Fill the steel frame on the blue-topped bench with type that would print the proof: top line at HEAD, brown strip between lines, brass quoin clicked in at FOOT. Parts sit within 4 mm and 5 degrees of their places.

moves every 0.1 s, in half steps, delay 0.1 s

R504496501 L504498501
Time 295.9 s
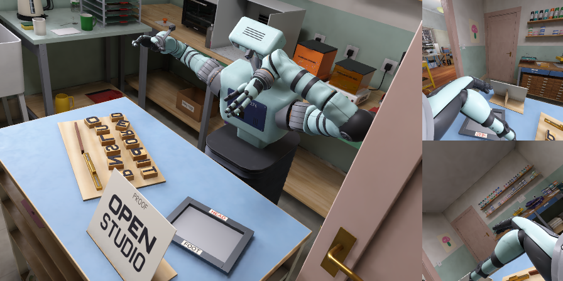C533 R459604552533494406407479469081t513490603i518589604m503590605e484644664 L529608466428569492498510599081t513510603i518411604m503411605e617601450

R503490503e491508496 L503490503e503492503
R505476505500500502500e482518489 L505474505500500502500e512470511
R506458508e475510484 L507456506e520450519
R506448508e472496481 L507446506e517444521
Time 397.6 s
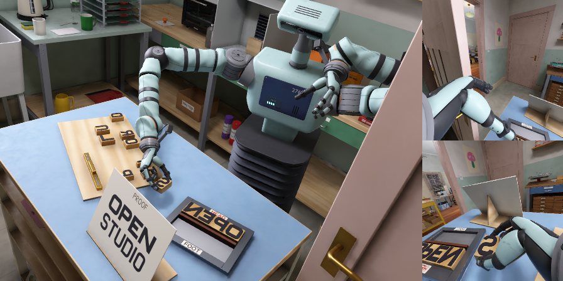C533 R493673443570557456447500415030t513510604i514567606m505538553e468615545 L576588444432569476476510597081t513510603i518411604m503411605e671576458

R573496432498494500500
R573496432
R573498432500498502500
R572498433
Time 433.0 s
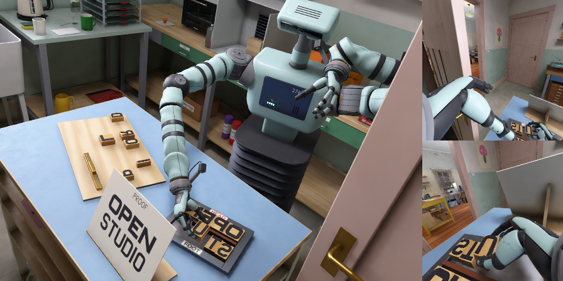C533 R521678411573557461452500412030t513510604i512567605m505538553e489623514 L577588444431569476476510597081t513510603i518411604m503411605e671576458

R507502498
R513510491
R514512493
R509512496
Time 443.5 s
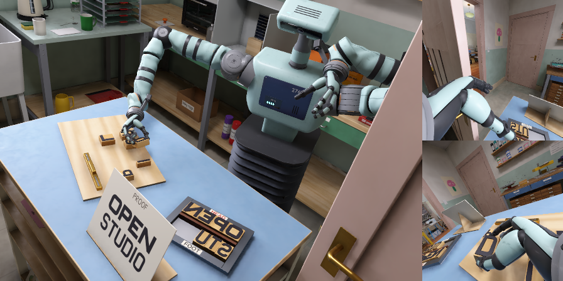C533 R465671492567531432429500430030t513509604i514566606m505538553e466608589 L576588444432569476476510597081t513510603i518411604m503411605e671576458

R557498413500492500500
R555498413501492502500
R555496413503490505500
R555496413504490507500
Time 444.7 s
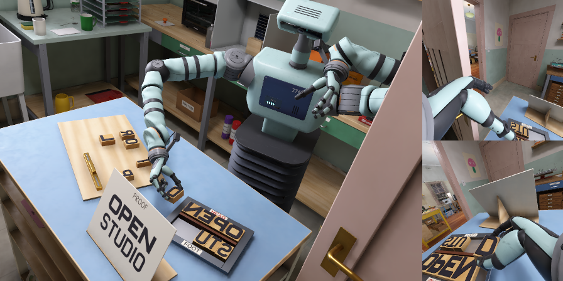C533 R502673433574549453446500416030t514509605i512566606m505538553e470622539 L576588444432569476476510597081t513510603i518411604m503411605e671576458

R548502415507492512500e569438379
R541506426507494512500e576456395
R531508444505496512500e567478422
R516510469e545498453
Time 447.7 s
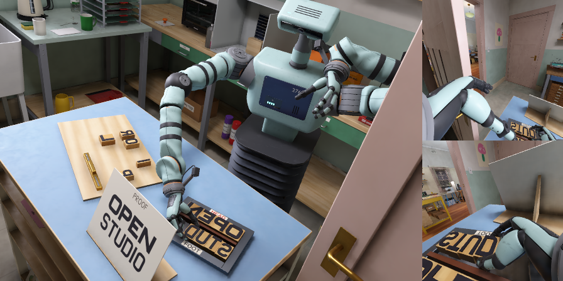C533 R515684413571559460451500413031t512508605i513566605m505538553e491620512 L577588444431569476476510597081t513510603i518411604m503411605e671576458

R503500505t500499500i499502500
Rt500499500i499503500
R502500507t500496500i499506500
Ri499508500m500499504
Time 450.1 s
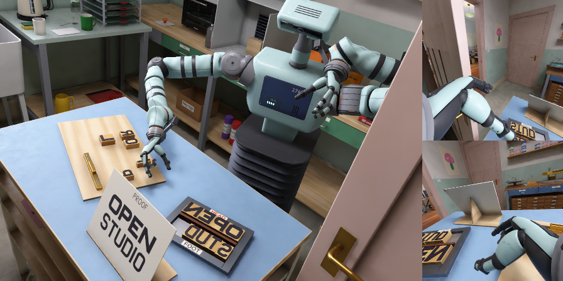C533 R482672465553558438424500435039t513504605i512574606m505537562e466631582 L576588444431569476476510597081t513510603i518411604m503411605e671576458

R449498588500516500500
R450498586500516498500
R453504579500514498500
R460510568500512500500
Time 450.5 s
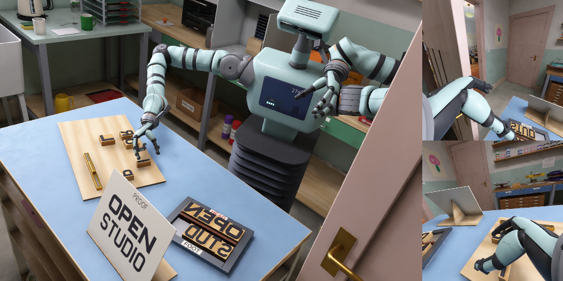C533 R470672484545559433417500444039t513504605i512574606m505537562e468623598 L576588444431569476476510597081t513510603i518411604m503411605e671576458

R473514549500510500500
R487518526
R497516512
R500508506500502500500
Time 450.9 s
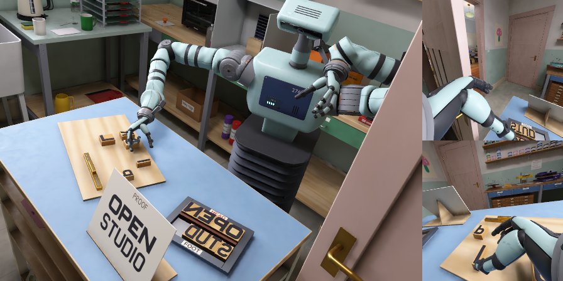C533 R464676493542558430414500449039t513504605i512574606m505537562e471625604 L576588444431569476476510597081t513510603i518411604m503411605e671576458

R501502504
hold
hold
hold
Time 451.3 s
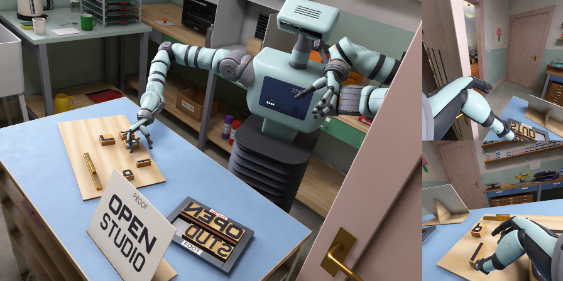C533 R464677493541558430414500449039t513504605i512574606m505537562e471626604 L576588444431569476476510597081t513510603i518411604m503411605e671576458

hold
hold
R502496500
R502496499
R504496499
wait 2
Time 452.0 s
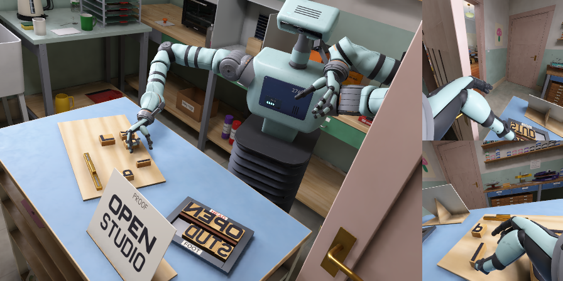C533 R464677493541558430414500449039t513504605i512574606m505537562e471626604 L576588444431569476476510597081t513510603i518411604m503411605e671576458

R509504488
R516512475
R520516470
R519520472t500501500i500499500
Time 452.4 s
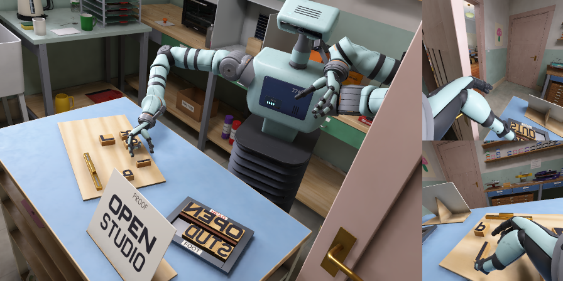C533 R467680488541558430414500449039t513504605i512574606m505537562e470631601 L576588444432569476476510597081t513510603i518411604m503411605e671576458

R515522483t500504500i500497500
R507520496
R504512501t500504500i500497500
Rt500503500i500497500
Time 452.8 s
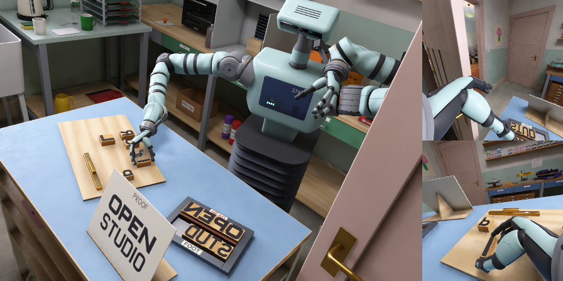C533 R468684486541558430414500449034t513507605i512572606m505537562e471637599 L576588444431569476476510597081t513510603i518411604m503411605e671576458

Rt500503500i500497500
Rt500503500i500497500
Rt500499500i500502500
Rt500504500i500496500
Rt501509499i501490499m500500497
Rt501514498i502486498
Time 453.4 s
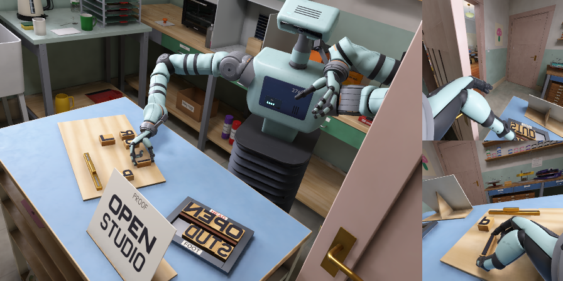C533 R468684485541558430414500449030t513510605i512569606m505537562e471637598 L576588444431569476476510597081t513510603i518411604m503411605e671576458

hold
Rt501515498i501486498m500500497
hold
Rm500500497
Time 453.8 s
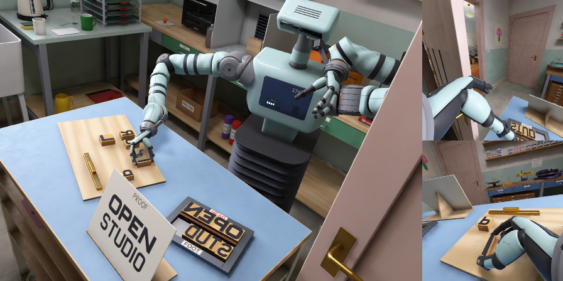C533 R468684485541558430414500449029t513511604i513568605m505537558e471637598 L576588444431569476476510597081t513510603i518411604m503411605e671576458

Rm500500497
R501494502
R501482502
R502466499m500500498
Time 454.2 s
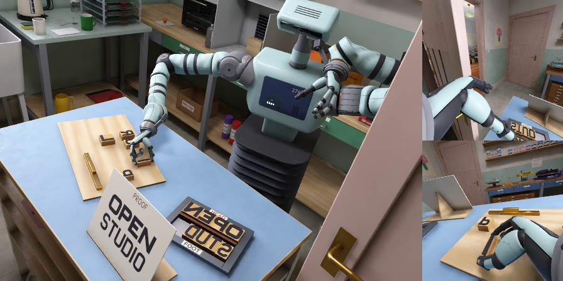C533 R468683486541558430414500449029t513511604i513568605m505537555e471636599 L576588444431569476476510597081t513510603i518411604m503411605e671576458

R507452489500496500500
R514444477500490500500
R529456451500480500500
R541474428500470500500m500501499
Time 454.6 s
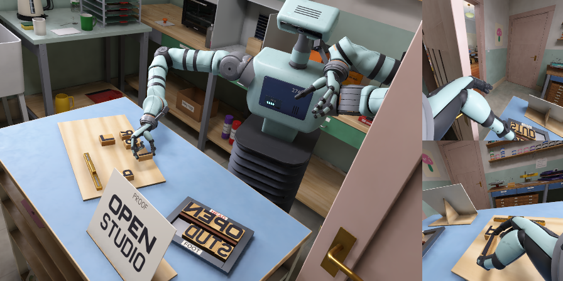C533 R472673479547559434418500442029t513511604i513568605m506537553e467628593 L576588444431569476476510597081t513510603i518411604m503411605e671576458

R548486415500466500500
R548494413500466500500e484468391
R548498413500468500500e491460386
R550496414500472500500e502452377
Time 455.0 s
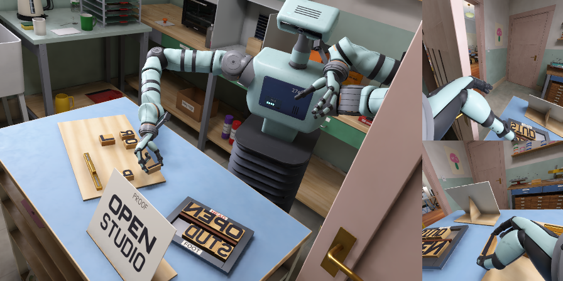C533 R481673463561558446433500426029t513511604i513568605m505538553e464624576 L576588444432569476476510597081t513510603i518411604m503411605e671576458

R550496416500476500500e514448376
R550496416500480502500e525454376
R550496416501484502500e533472385
R550496416501490502500e541482393
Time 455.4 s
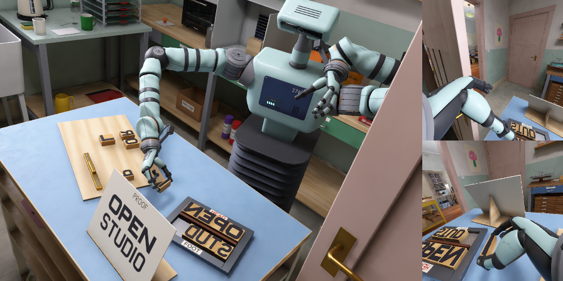C533 R493673441570558458449500414029t513511604i513568605m505538553e468612544 L576588444432569476476510597081t513510603i518411604m503411605e671576458

R550500416500494502500
R549500419
R546506431500500502500
R537510443500500500500
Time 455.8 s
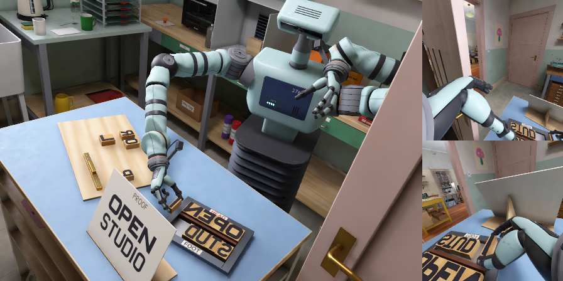C533 R503674424571558461452500412029t513511604i513568605m505538553e478612525 L577588444431569476476510597081t513510603i518411604m503411605e671576458

R523516465500500500500
R512516484
R505512495
R502506500
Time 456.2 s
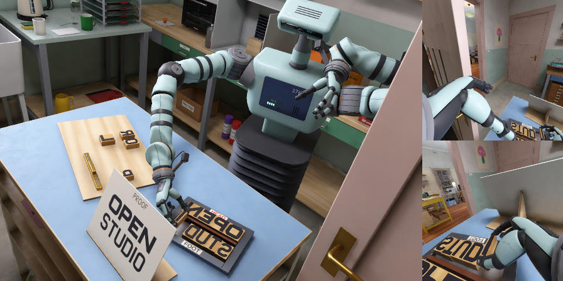C533 R507677418571558461452500412029t513511604i513568605m505538553e483615519 L577588444431569476476510597081t513510603i518411604m503411605e671576458

hold
hold
hold
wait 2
R501498504
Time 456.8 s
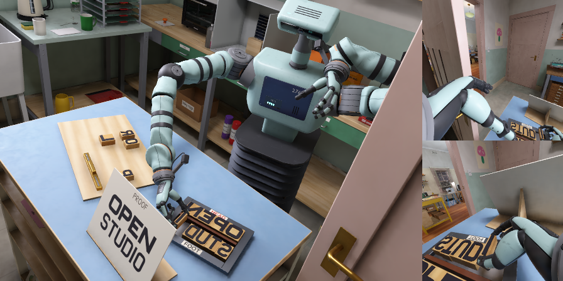C533 R507678418571558461452500412029t513511604i513568605m505538553e483616519 L577588444431569476476510597081t513510603i518411604m503411605e671576458

hold
hold
hold
R511502499
R518508494
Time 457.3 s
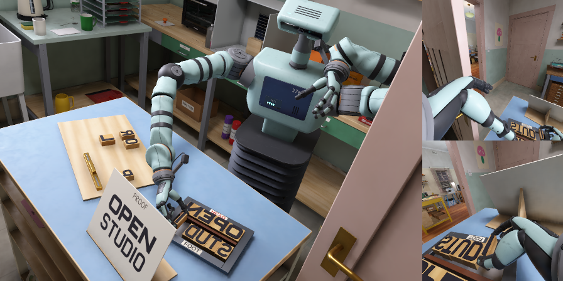C533 R507678418571558461452500412029t513511604i513568605m505538553e484616519 L577588444431569476476510597081t513510603i518411604m503411605e671576458

R516512496
R511512499
R508510500
R506510500
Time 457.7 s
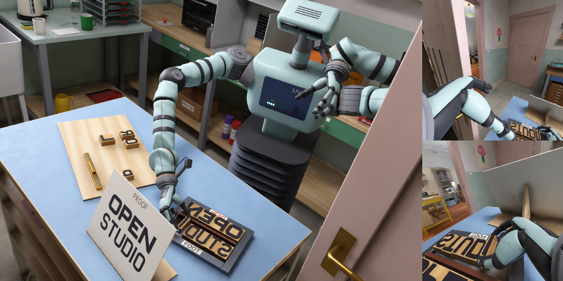C533 R510681416571558461452500412029t513511604i513568605m505538553e485620517 L577588444431569476476510597081t513510603i518411604m503411605e671576458

R503512503
R501512504500498500500t500511499i501489499
R501506502t500504500i500496500
R501502502t500499500i500501500
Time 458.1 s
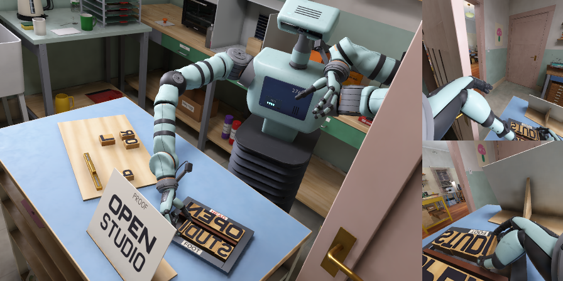C533 R510684416572558462453500412030t513511604i513568605m505538553e486621516 L577588444431569476476510597081t513510603i518411604m503411605e671576458

Rt500499500
Rt500499500i499502500
Rt500498500i499503500
Rt500496500i499505500
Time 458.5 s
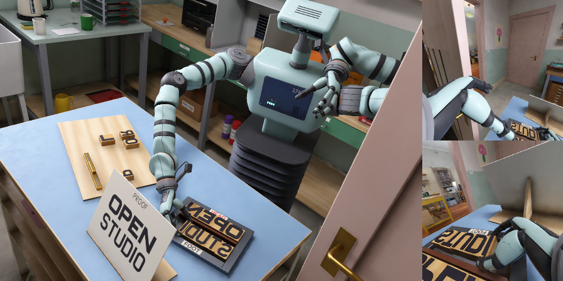C533 R510684416572558461453500412033t513508604i513569605m505538553e486622516 L577588444431569476476510597081t513510603i518411604m503411605e671576458

Ri499506500
Ri499507500
Ri499506500
Ri499505499
